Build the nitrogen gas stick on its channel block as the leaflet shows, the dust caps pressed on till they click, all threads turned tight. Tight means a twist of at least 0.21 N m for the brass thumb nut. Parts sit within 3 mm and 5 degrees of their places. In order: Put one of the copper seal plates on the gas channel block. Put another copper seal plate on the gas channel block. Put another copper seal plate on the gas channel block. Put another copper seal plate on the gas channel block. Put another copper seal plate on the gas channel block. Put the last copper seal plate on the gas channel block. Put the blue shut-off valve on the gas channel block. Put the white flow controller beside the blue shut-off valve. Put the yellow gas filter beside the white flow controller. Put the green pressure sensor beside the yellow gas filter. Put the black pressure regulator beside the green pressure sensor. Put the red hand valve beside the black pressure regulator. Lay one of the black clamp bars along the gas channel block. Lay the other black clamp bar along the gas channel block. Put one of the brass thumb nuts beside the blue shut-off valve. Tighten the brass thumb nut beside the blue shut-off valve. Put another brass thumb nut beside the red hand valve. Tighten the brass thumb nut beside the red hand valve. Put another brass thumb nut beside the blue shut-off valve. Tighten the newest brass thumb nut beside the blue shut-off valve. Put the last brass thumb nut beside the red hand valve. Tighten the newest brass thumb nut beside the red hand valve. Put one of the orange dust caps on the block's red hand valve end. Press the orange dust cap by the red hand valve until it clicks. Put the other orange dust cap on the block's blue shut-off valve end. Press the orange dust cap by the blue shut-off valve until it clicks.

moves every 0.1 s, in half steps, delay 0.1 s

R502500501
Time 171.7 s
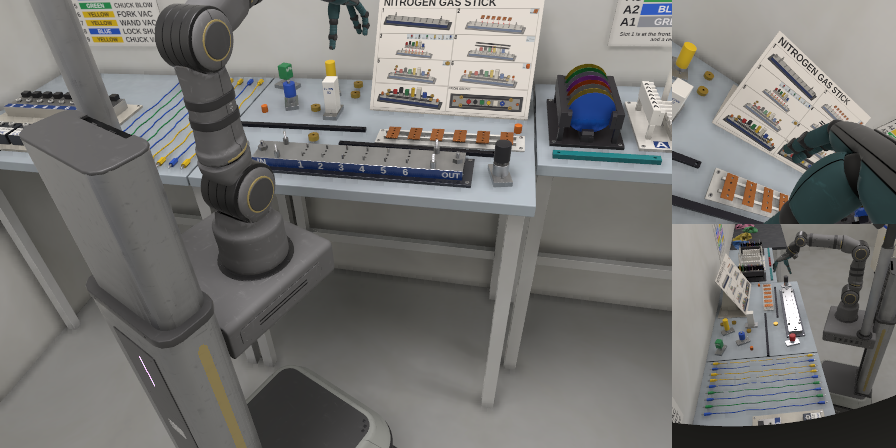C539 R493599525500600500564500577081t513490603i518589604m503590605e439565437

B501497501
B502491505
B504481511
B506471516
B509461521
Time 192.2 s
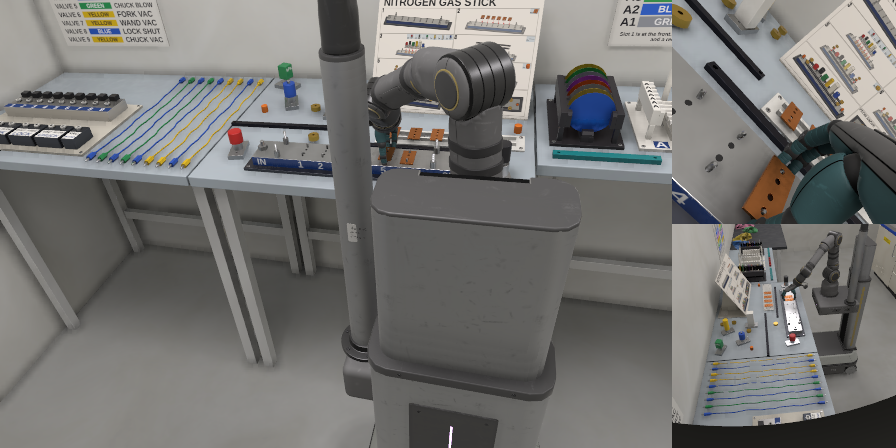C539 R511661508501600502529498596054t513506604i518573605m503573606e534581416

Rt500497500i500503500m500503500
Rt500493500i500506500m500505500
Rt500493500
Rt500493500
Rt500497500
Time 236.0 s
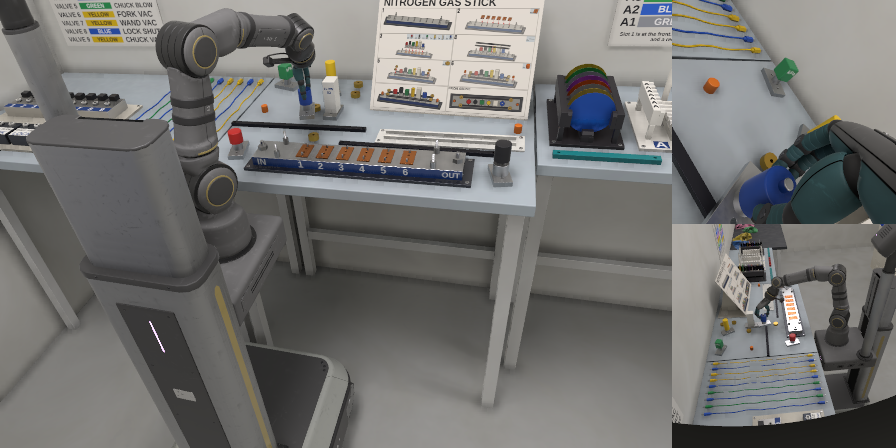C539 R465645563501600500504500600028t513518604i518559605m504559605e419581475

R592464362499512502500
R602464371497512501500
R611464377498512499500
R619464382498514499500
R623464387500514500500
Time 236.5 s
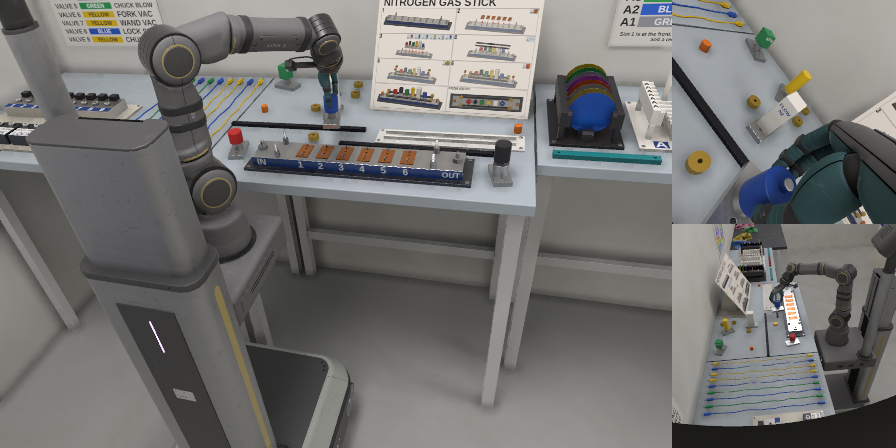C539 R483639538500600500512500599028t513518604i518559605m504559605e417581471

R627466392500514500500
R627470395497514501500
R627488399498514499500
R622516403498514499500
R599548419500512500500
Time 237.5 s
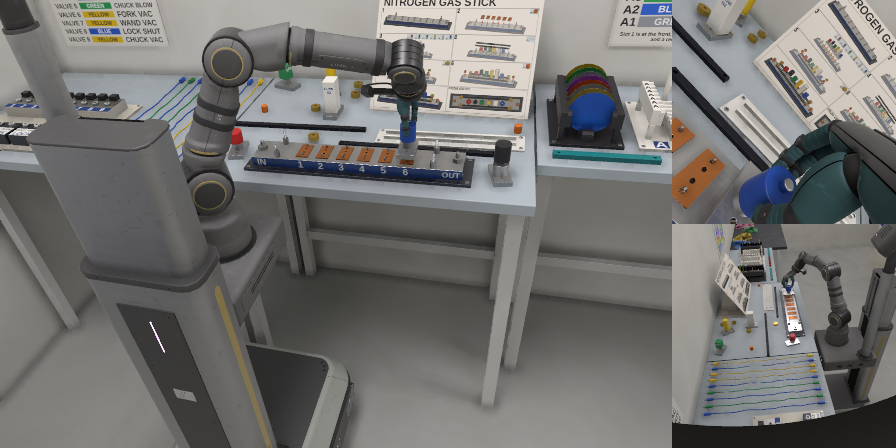C539 R522644504499600500528500596028t513518604i518559605m504559605e441586477

hold
hold
hold
hold
R499496502
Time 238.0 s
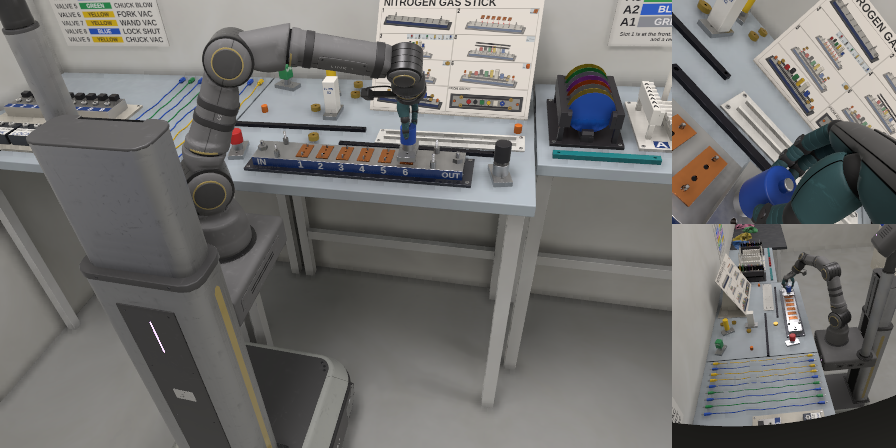C539 R522645504500600500528500596028t513518604i518559605m504559605e441586477

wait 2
R499498502500502500500
R499498502500506500500
R501502503500508500500
R501504503
R502508501t503516496
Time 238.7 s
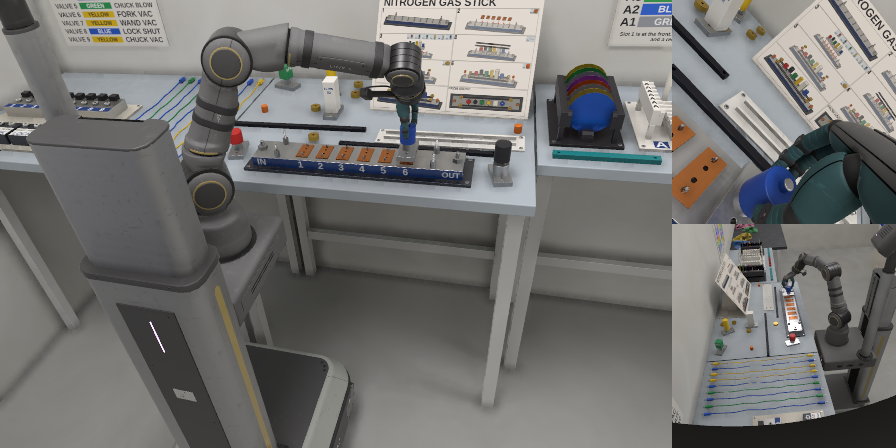C539 R522645504500600500531500595028t513518604i518559605m504559605e440586477

R500508500
R500508500
R499506502
R499504502
hold
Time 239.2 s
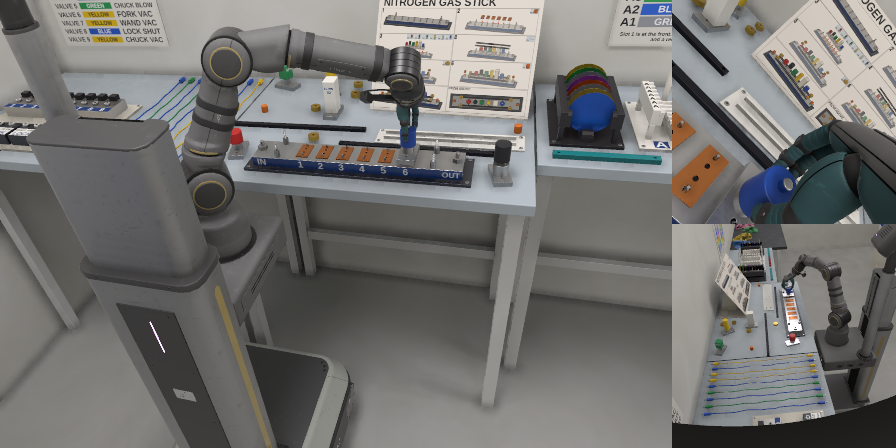C539 R522647504500600500531500595028t514518604i518559605m504559605e440586477

hold
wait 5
Rt501515496m500495498
R500500500t500507499i499495499m500498499
Rt500499500i500501500m500501500
hold
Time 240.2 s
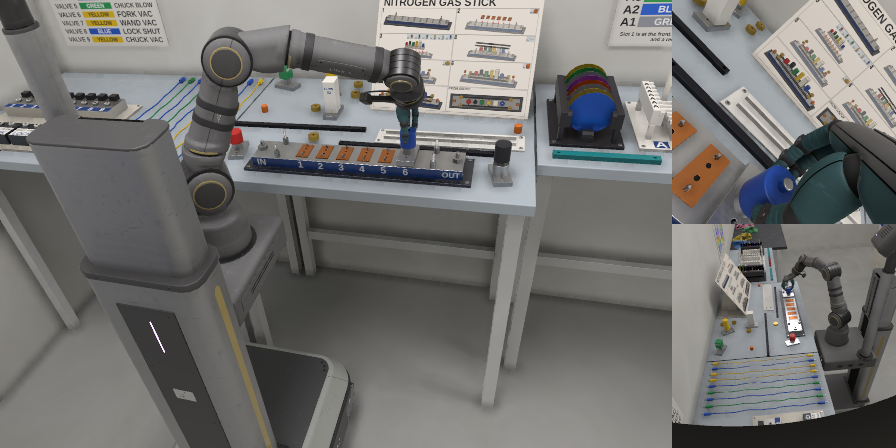C539 R522648504500600500531500595029t513517604i518560605m503559605e440586477

Rt500499500i500501500m500501500
Rt500498500i500502500m500502500
Rt500497500i500503500m500503500
Rt500492500i500509500m500510500
hold
Rt500495500m500506500
hold
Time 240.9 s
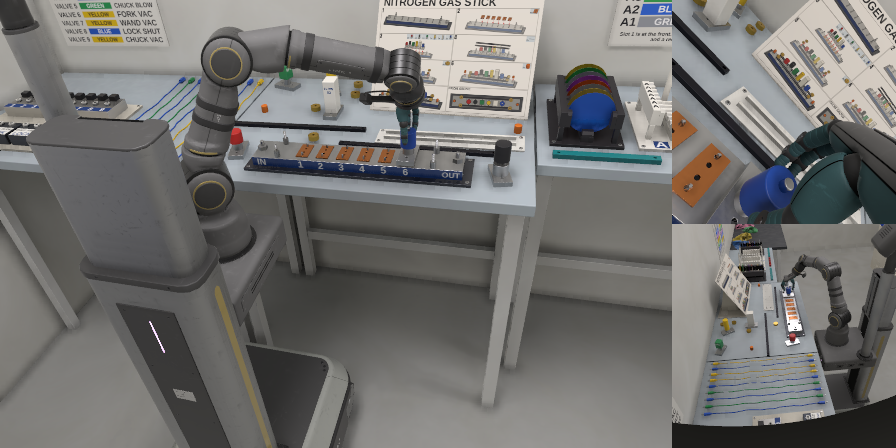C539 R522648504500600500531500595046t513510605i518569605m503568605e440586477

Ri499500500
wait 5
R498482506
R495452511
R480442542
R456454584
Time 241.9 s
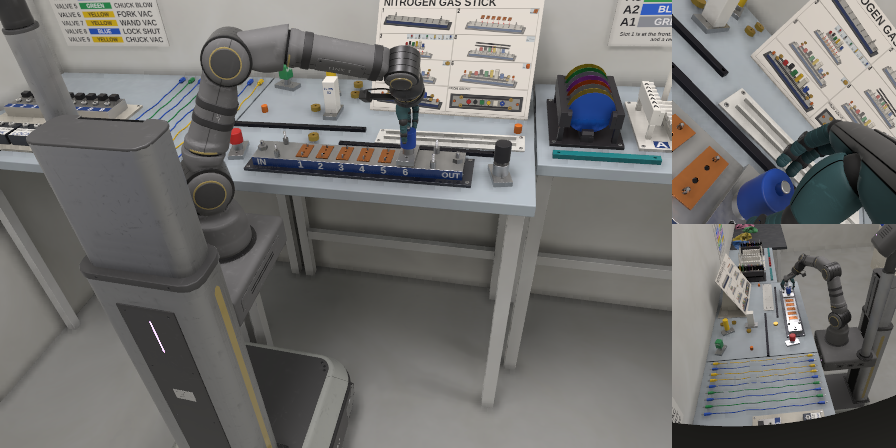C539 R522645505500600500531500595050t513508605i517570605m503570605e440586477

R435476623500498500500
R425492642
R422498647
R422500647
R423500645
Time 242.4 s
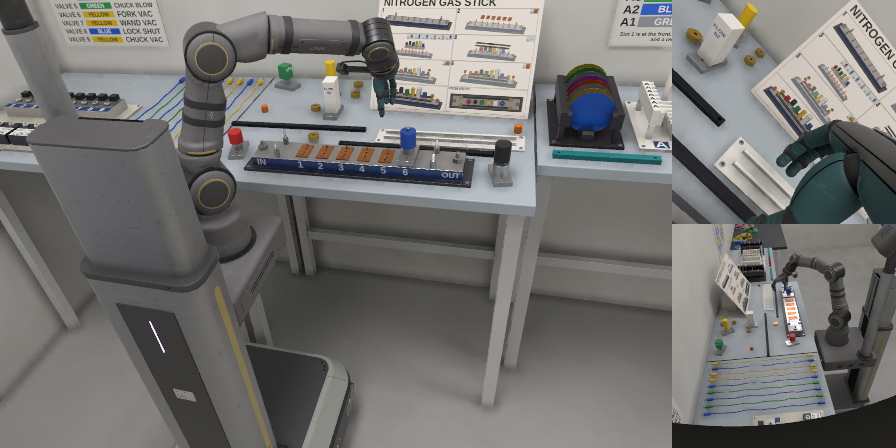C539 R509639530500600500531500595050t513508605i517570605m503570605e430583478

R423500645500498500500
R424500647
R424500647
R424500647
R423500645
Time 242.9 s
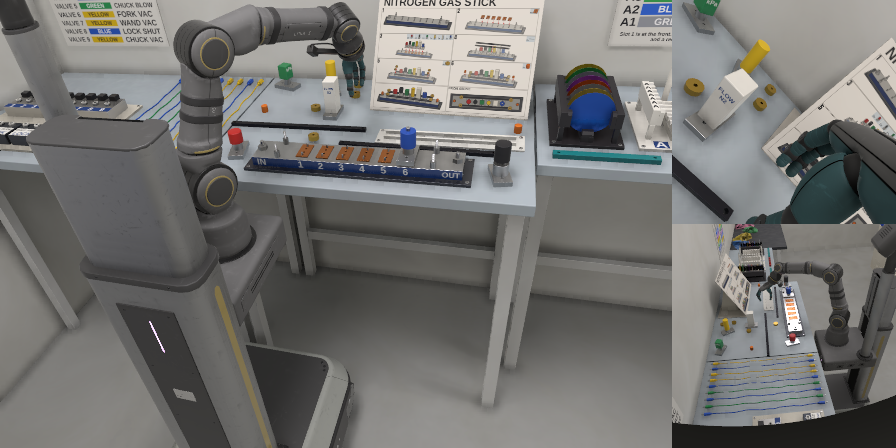C539 R494639557500600499530501595050t513508605i517570605m503570605e429584483

R430500634
R440500612503498499500
R461500577
R478500541
R493500514500500500500
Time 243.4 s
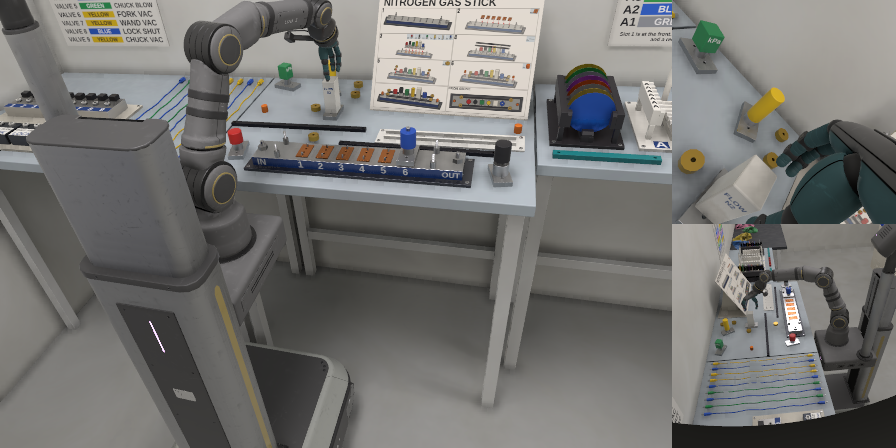C539 R480640583500600500529500596050t513508605i517570605m503570605e431587493

hold
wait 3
R500498500
R503498499
R503500499
hold
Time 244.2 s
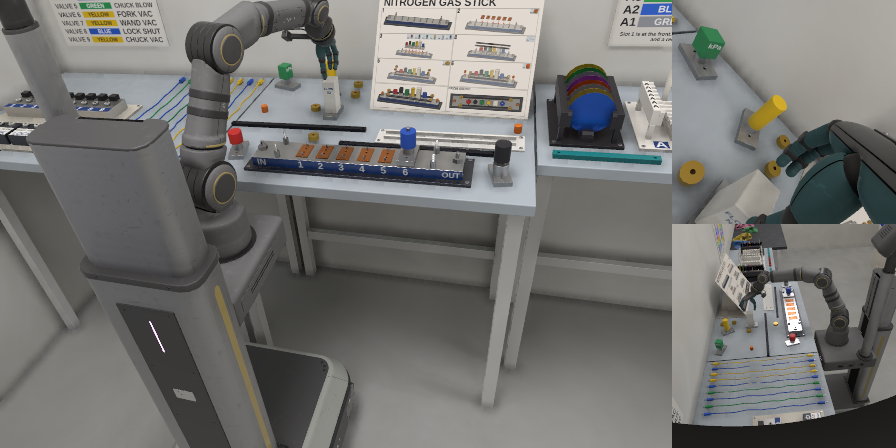C539 R479639585500600500529500596050t513508605i517570605m503570605e431587494

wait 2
Ri500501500m500501500
R500506500t499499500i500502500m500502500
R500514500
R500520500
R500522500t500499500
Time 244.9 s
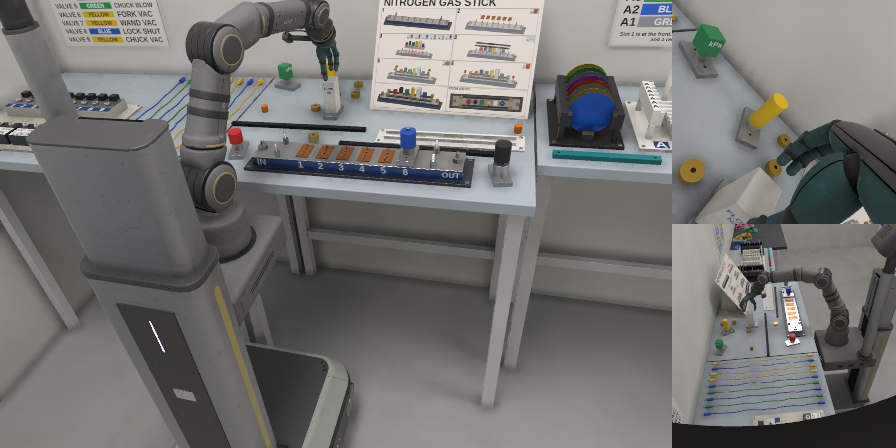C539 R479641585500600500529500596052t513507605i517572605m503572605e431588494

R500530500
R502536501
R503532499
hold
hold
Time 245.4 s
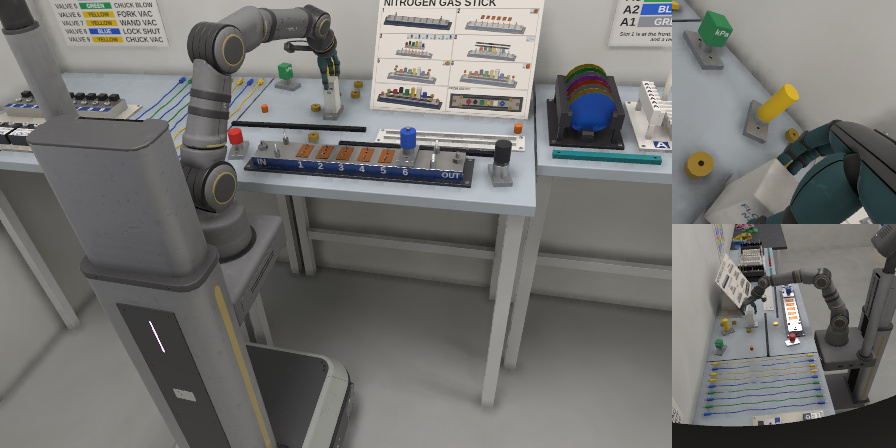C539 R480647585500600500529500596053t513507605i517572605m503572605e431588495

hold
R500500500
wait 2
Rt500502500i500497500m500497500
Rt500505500i500495500m500495500
Rm500495500
Rt500504500i500495500m500495500
Rt500504500i500495500m500495500
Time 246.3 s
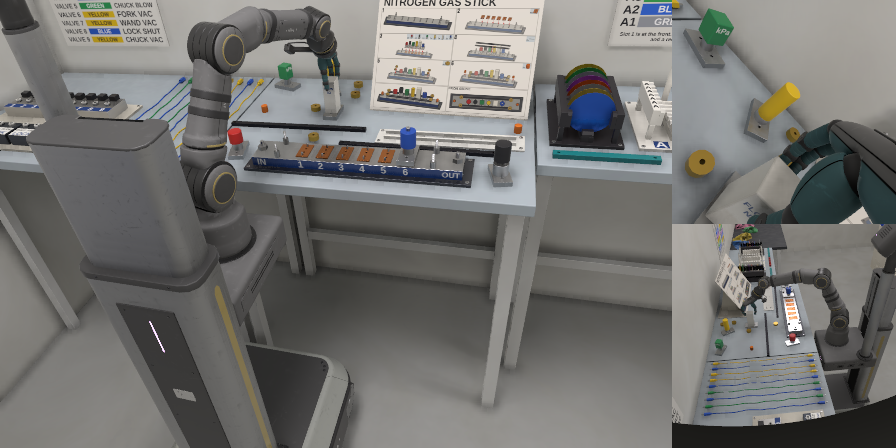C539 R480648585500600500529500596044t513511605i517567605m503567605e431588495

Rt500504500i500495500m500495500
Rt500504500i500495500m500495500
Rt500501500i501500500m500500499
Rt500507499i500495499m500497499
Rt501516497i500490498m500495498
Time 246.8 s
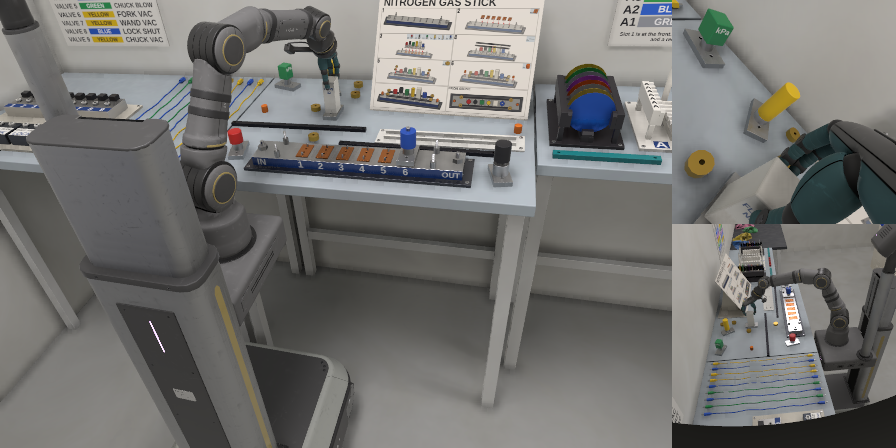C539 R480648585500600500529500596038t513513605i518564606m503564605e431588495

R501496498t502522495i499485497m500492498
R506476487
R513456470t502522495i500485497m500491498
R528446432
R541448395
R552460367
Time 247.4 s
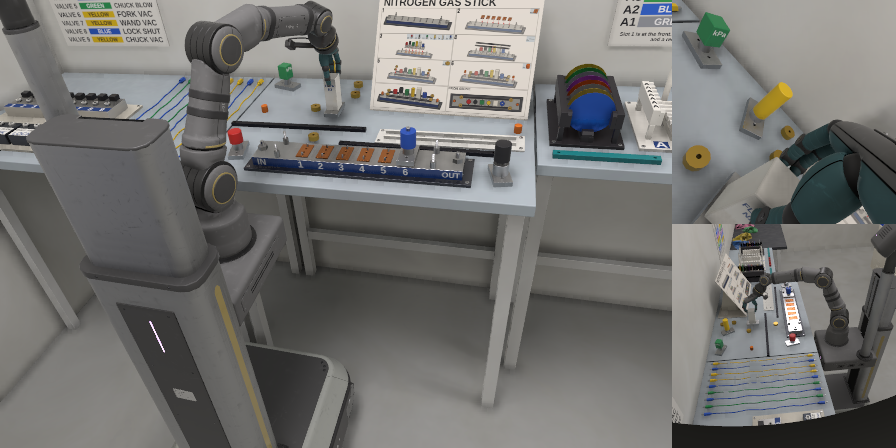C539 R481643581500600500529500596035t513515605i518562606m503562605e430586492

R558466358
R556470357
R556472357
R556472357
R558472358
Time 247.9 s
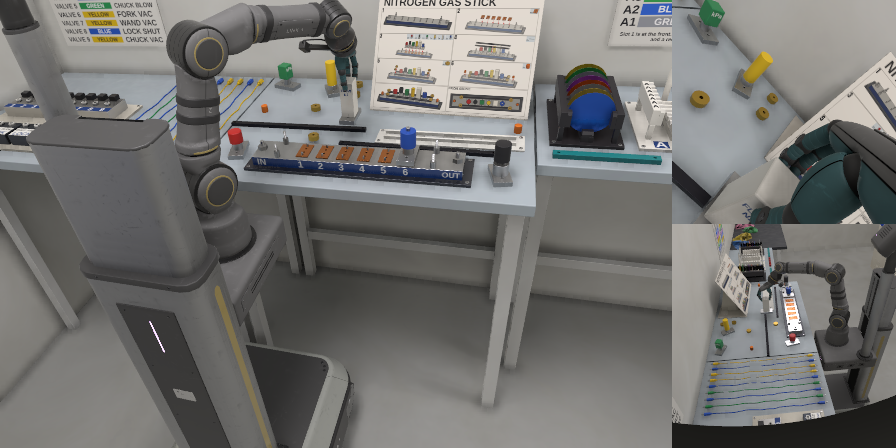C539 R493636552500600500529500596035t513515605i518562606m503562605e426582479

R558472358
R558472358
R556476357
R555486363
R542512393
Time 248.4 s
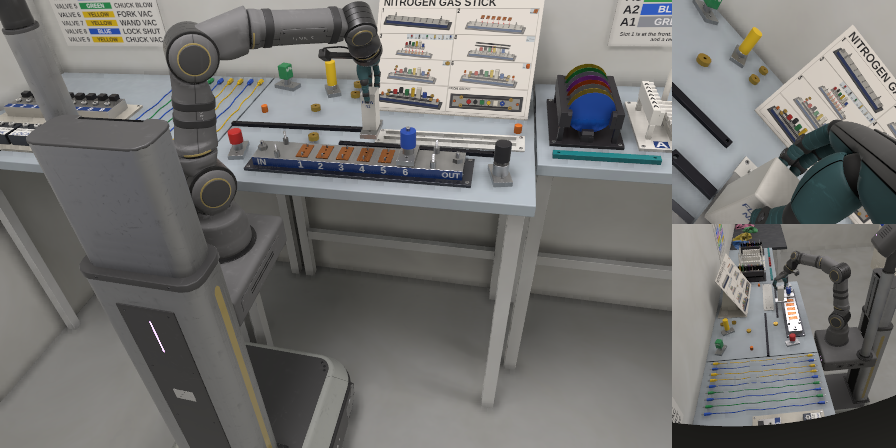C539 R505631523500600500529500596035t513515605i518562606m503562605e425582474

R528534429498498499500
R514534468
R505520489
hold
hold
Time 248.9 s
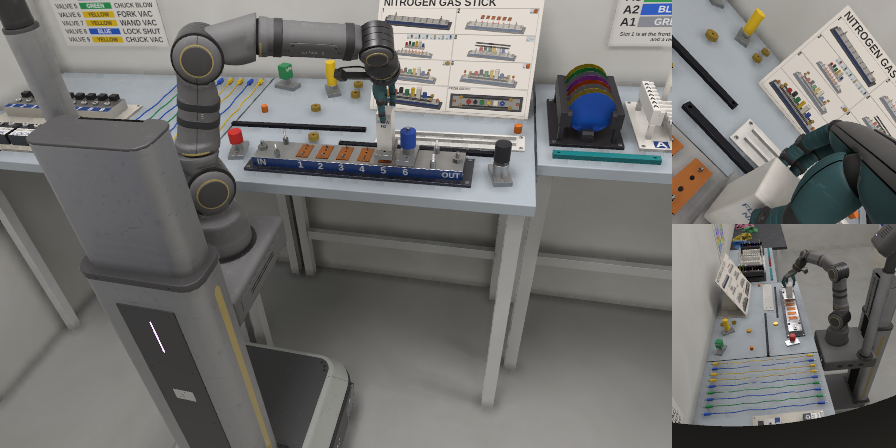C539 R511636508500600500528500596035t513515605i518562606m503562605e428582474

hold
hold
hold
hold
R498496503
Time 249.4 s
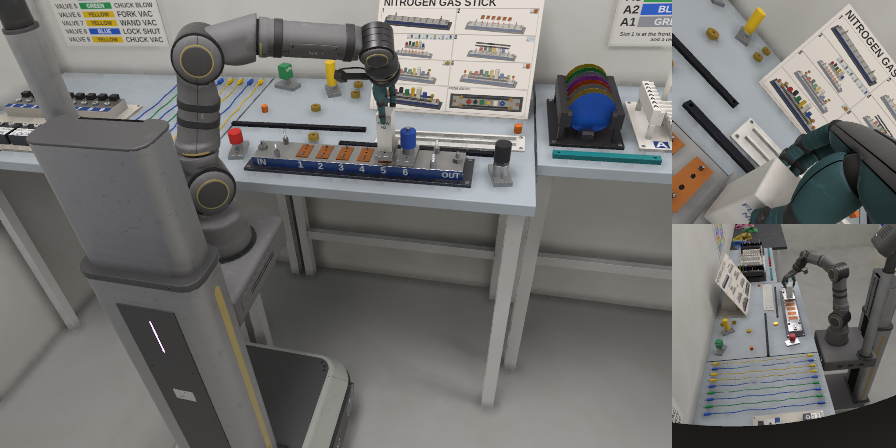C539 R511636508501600500528500596035t513515605i518562606m503562605e428582474

hold
hold
hold
hold
hold
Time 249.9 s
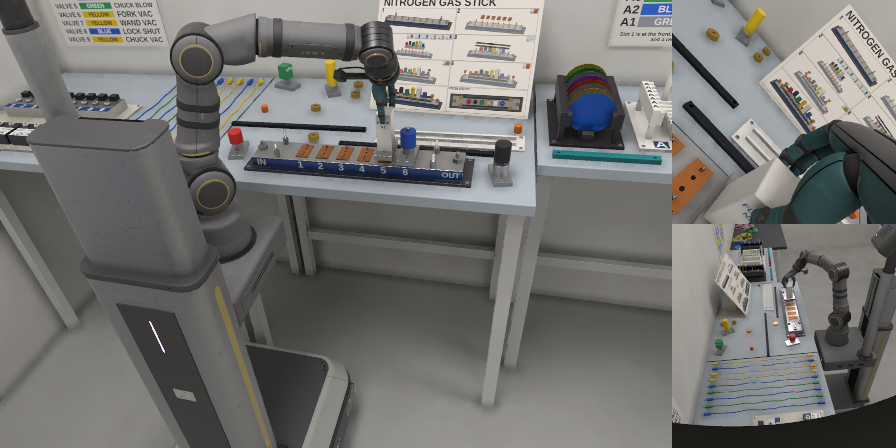C539 R510636508501600500528500596035t513515605i518562606m503562605e428582474

R502498501500502500500
R502500501
R502504501
R501506503
R499506502
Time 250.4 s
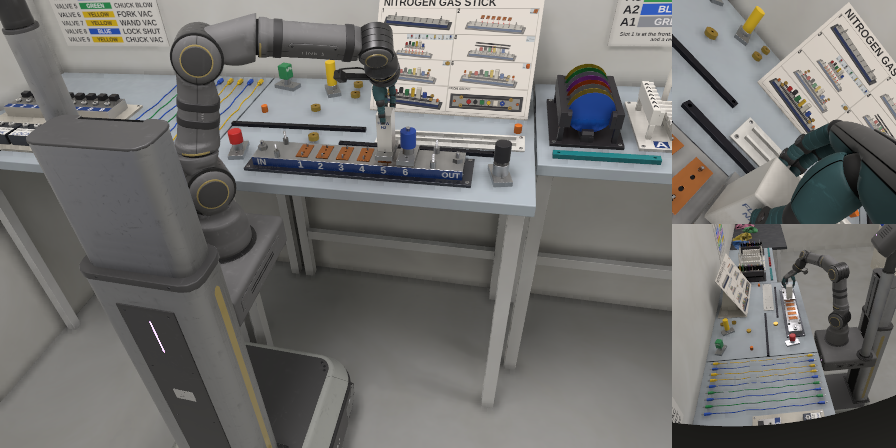C539 R511636508501600500529500596035t513515605i518562606m503562605e428582474

R499506502
R500506500
R500504500
hold
hold
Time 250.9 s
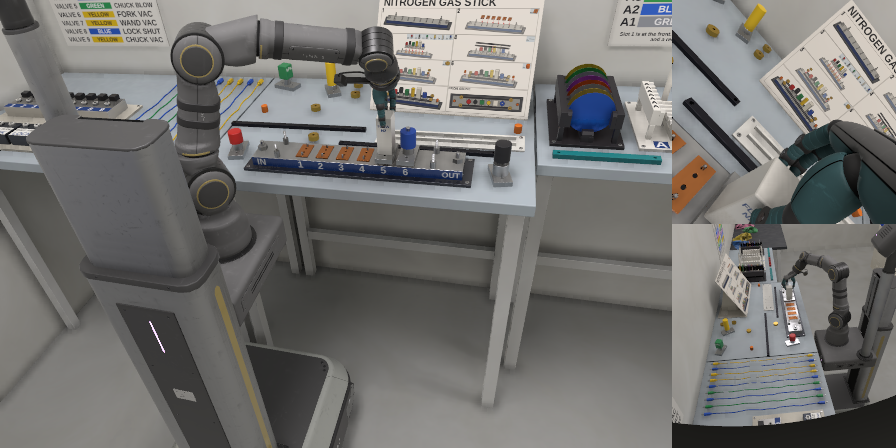C539 R511639508501600500529500596035t513515605i518562606m503562605e428582474

hold
R499500502t501512498i499493498m501496499
Rt501500500i500499500m500499500
Rt500499500i500501500m500501500
Rt500499500i500502500m500502500
R502500501t500499500i500502500m500502500
Rt500498500i500503500m500503500
Rt500492500i500508500m500508500
Rt500494500
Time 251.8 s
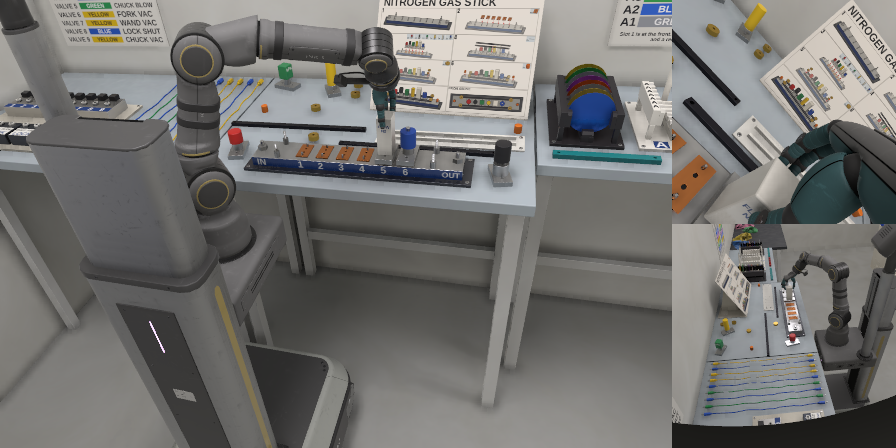C539 R511639508501600500529500596042t513511605i518566606m503566606e428582474

hold
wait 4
Rt500501500
R499484502
R498452506499498497500
R488436536499494494500
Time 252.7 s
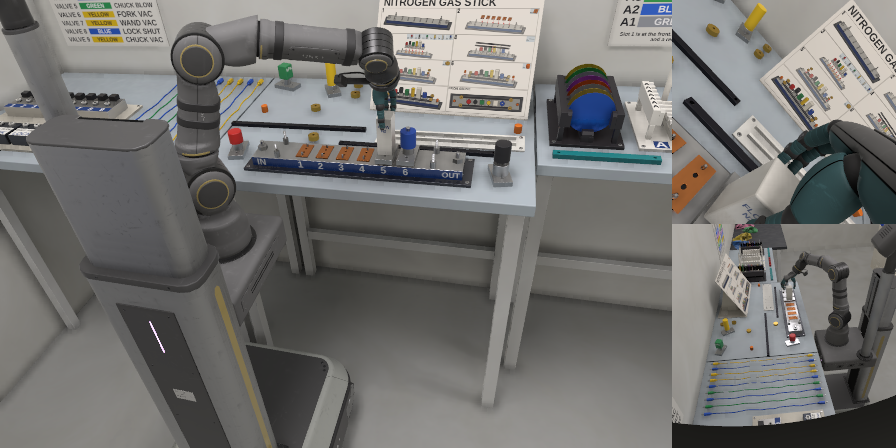C539 R511638508501600500529500596053t513506605i518572606m503572606e428582474

R476442583496488488500
R464470627496486485500
R457494652496484481500
R454512659496484481500
R453518661497482479500
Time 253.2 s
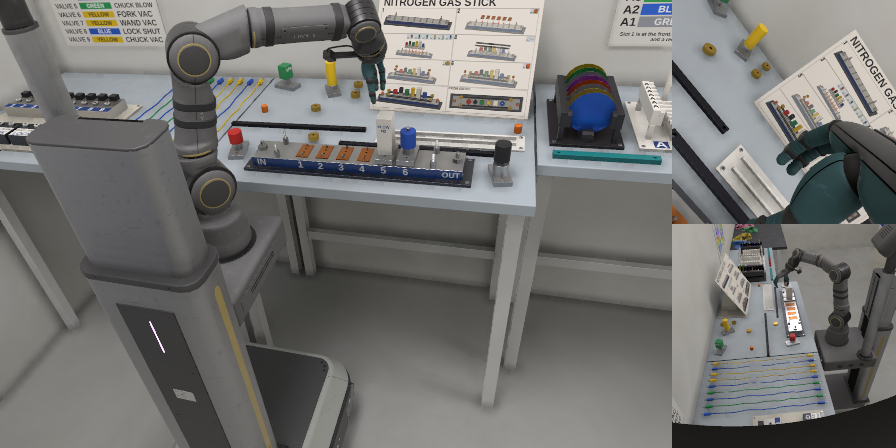C539 R506630525508600498523501597053t513507605i518572606m503572606e425582474

R453520661497482479500
R453520661499482480500
R453520661499482480500
R453522661499482480500
R453522661500482478500
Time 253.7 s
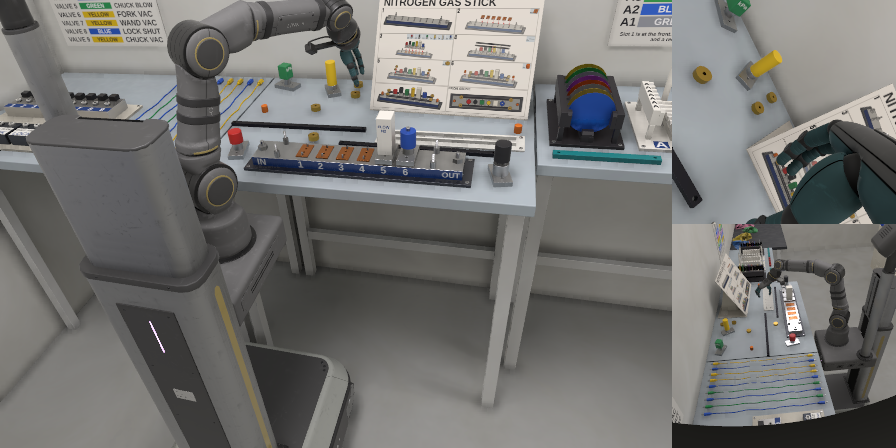C539 R497633558523597497510501599053t513507605i518572606m503572606e427583482

R454522659502482479500
R454520659502482479500
R454520659502482479500
R454520659502484479500
R455522658503484478500
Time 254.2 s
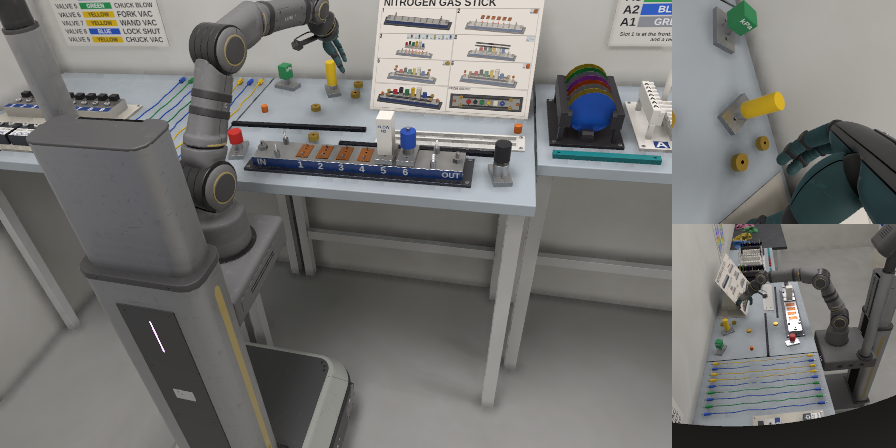C539 R487638591537593501497501600053t513507605i518572606m503572606e432590498

R459520645503484481500
R466518624504486483500
R477512588503490488500
R490506548
hold
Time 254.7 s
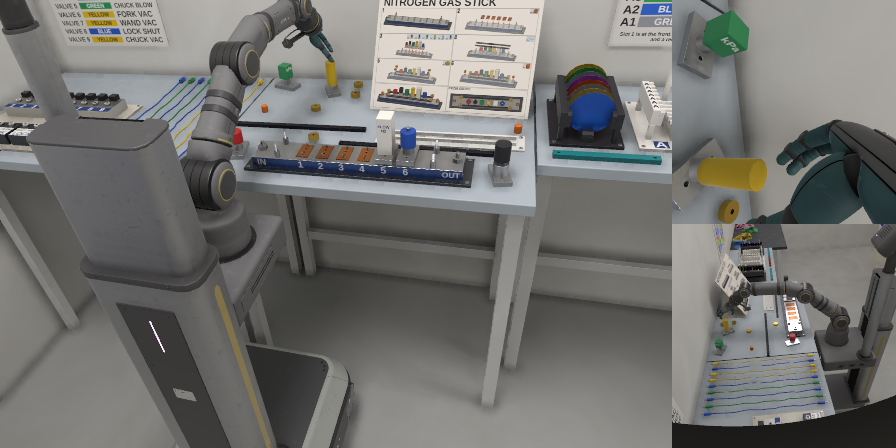C539 R479641620548587506487500599053t513507605i518572606m503572606e433606519

hold
hold
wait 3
R502500497
hold
hold
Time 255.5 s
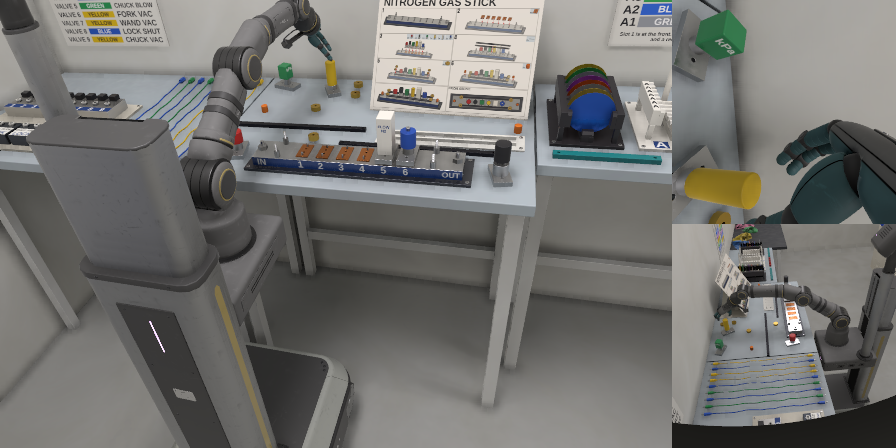C539 R478642622550587507486500599053t513507605i518572606m503572606e433608521

hold
hold
R501514498m500499500
R501528498500498500500t500510499i499494499m500496499
R501542498t500501500i500499500m500498500
R501546498t500507500i500495500m500496500
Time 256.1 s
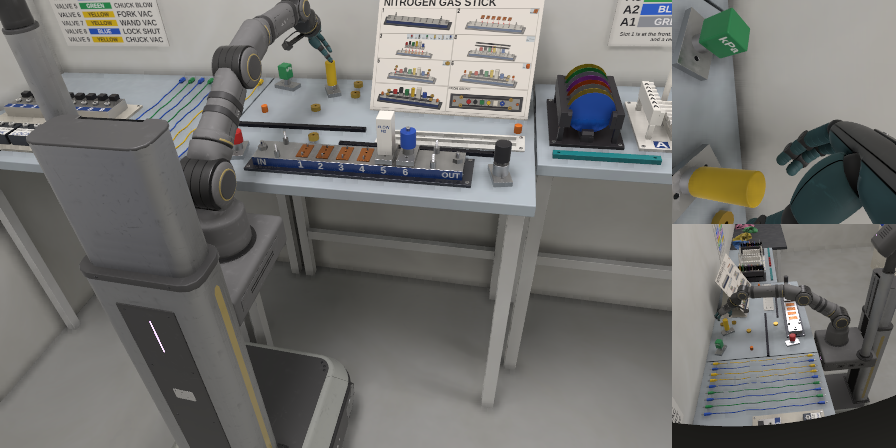C539 R479643622550587507486500599050t513509605i518571605m503571605e433607520

R501534498t500498500i500499500m500499500
Rt500499500i500499500
R500504500i500501500
hold
hold
hold
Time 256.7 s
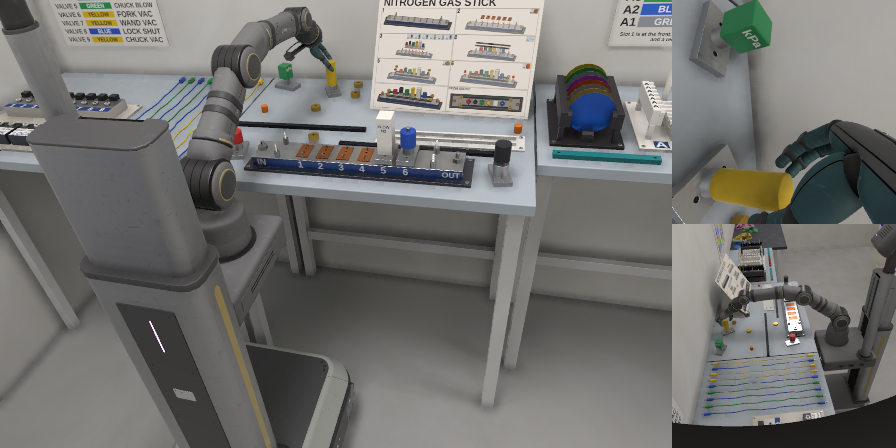C539 R479650622549587508485500599046t513510605i518568605m503569605e433607520

hold
Rt500505500i500495500m500495500
hold
Ri500495500m500495500
Rt500504500i500495500m500495500
Rt500504500i500495500m500495500
Rt500504500i500495500m500495500
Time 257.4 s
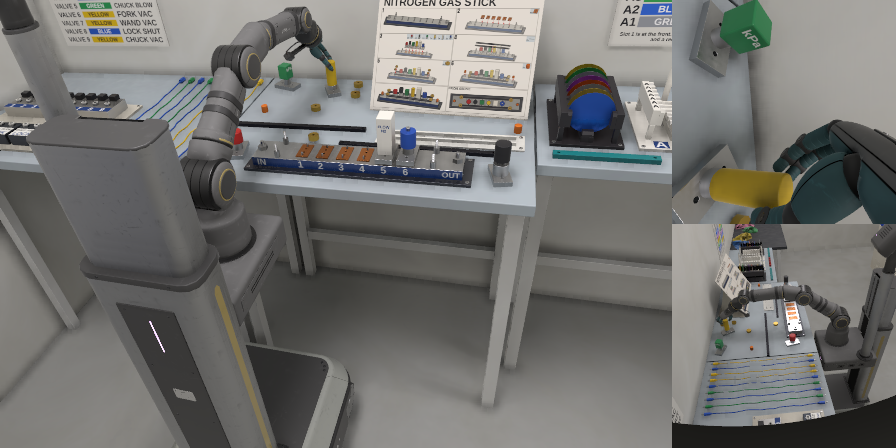C539 R479650622549587508485500599032t513517605i518561605m503561605e433607520

Rt500505500i500495500m500495500
Rt500505500i500495500m500495500
Rt500501500i500499500m500499500
Rt500506498i500496498m500499499
Rt501513496i500492497m500497498
Rt501517495i499489497m500495498
R503492488500502500500
R507480468500504500500t501515496
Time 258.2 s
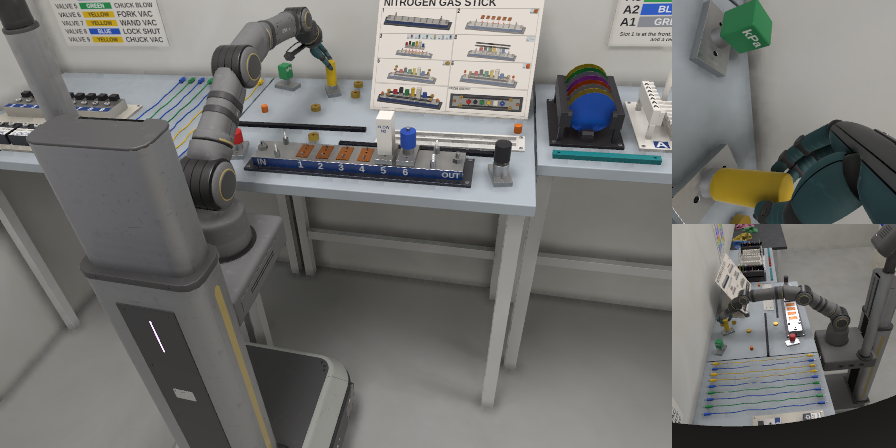C539 R479650622549587508485500599024t513521604i518557605m503557605e433607520

R514470432500508500500i500489497
R519464395500512500500
R523464364500514500500
R525468351500516500500
R525472346500516500500
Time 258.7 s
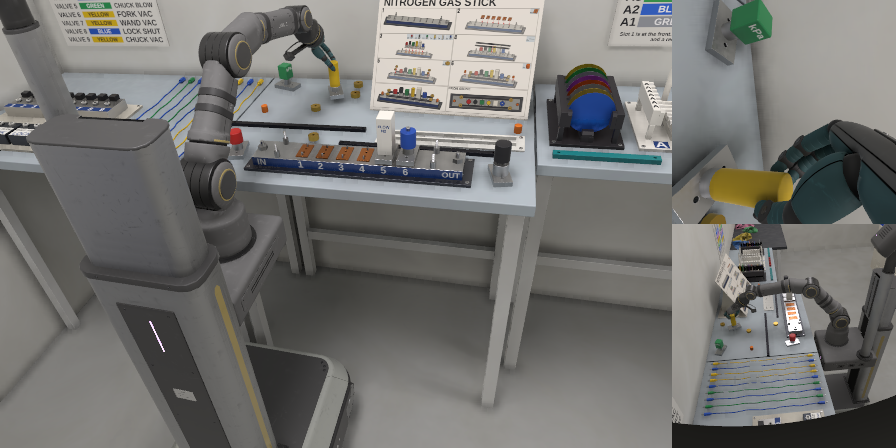C539 R482645604550586505492499600024t513521604i518557605m503557605e429592503

R525474346499518502500
R525474346497518501500
R525472346497518501500
R528474346497518501500
R527474347499518502500
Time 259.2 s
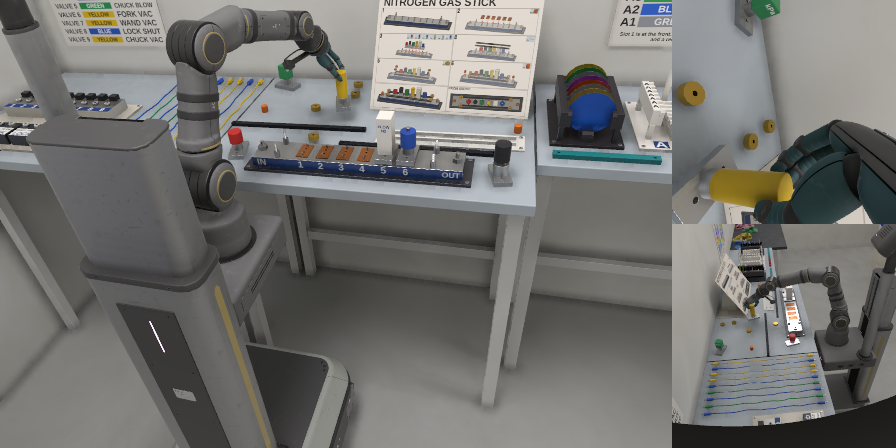C539 R487640575550586499503499600024t513521604i518557605m503557605e423583485

R527474347499518502500
R526472349500518500500
R527472347500518500500
R527472347498518499500
R529476349497518501500
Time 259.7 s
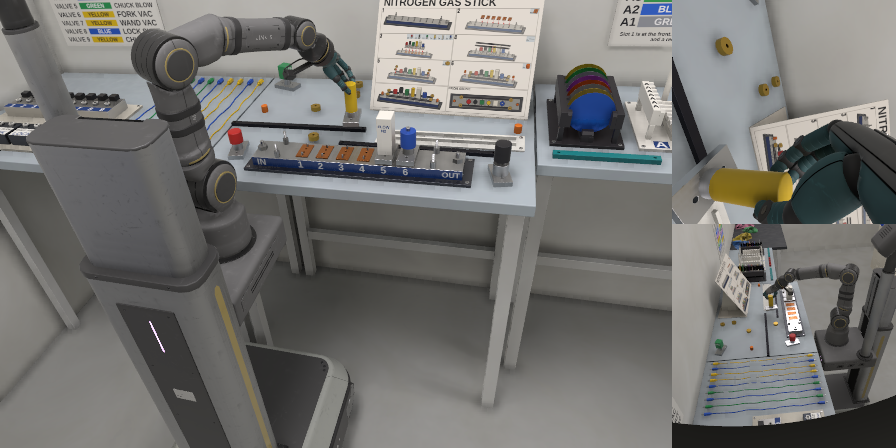C539 R492635544550586493515499599024t513521604i518557605m503557605e415581464

R529482349497518501500
R524500370499516502500
R518526404500512500500
R510536445500508500500
R505528477
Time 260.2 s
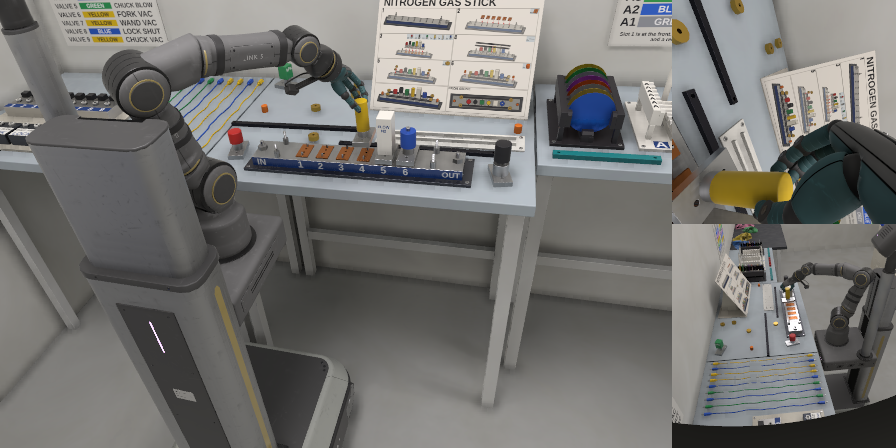C539 R497634515548587488526499596024t513521604i518557605m503557605e406585450

R503510492
hold
hold
hold
hold
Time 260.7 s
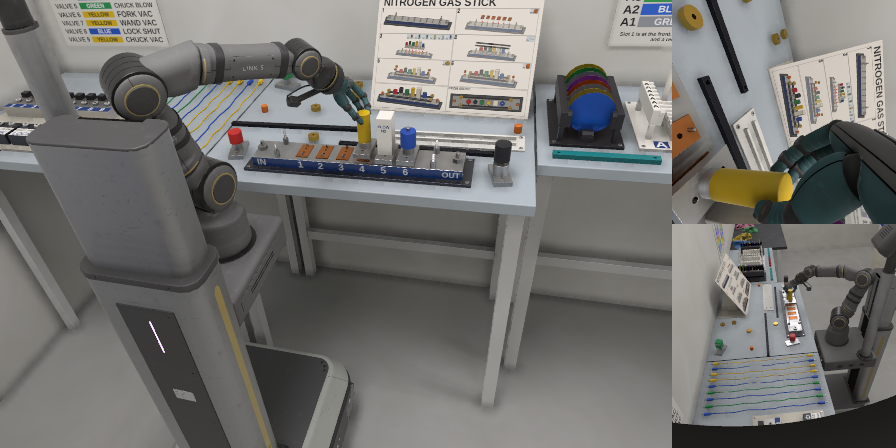C539 R498638511548587487528499596024t513521604i518557605m503557605e406585449

hold
R501498503
R499498504t499515496m501495498
hold
hold
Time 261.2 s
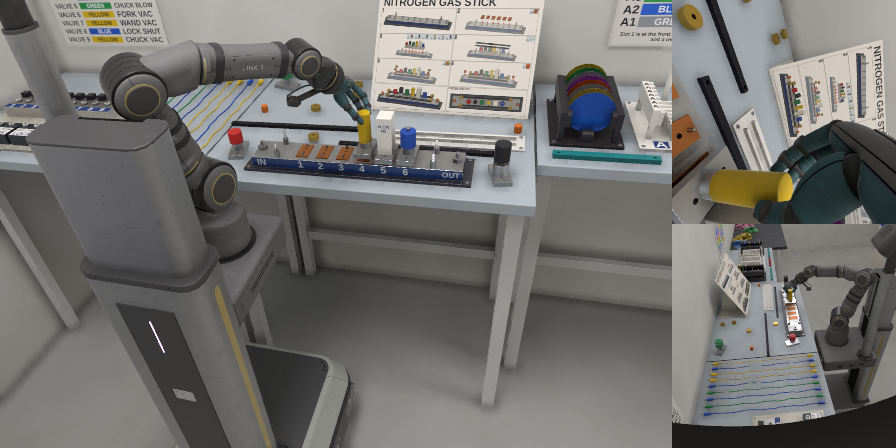C539 R498638511548587487528499596024t513521604i518557605m503557605e406585450

hold
hold
R501498503500504500500
R499500504500506500500
R499502504500506500500
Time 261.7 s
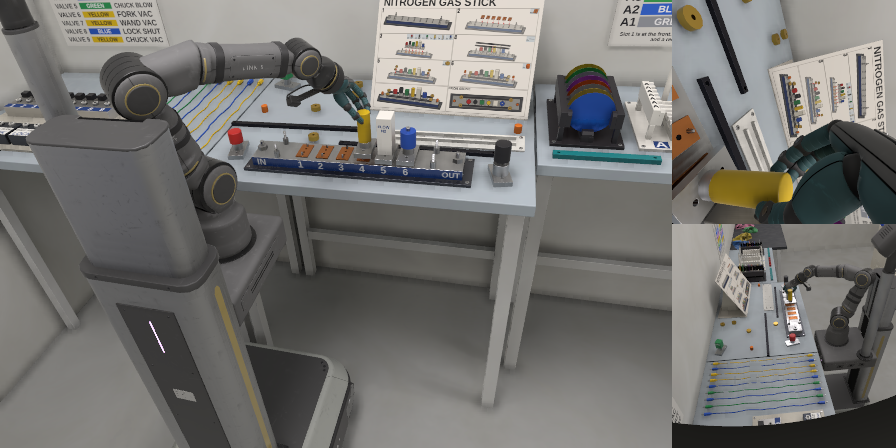C539 R498638512548587486528499596024t512521604i518557605m504557605e406585450

R501506503
R502508501500502500500t502515496
R500508500
R500508500
R500506500
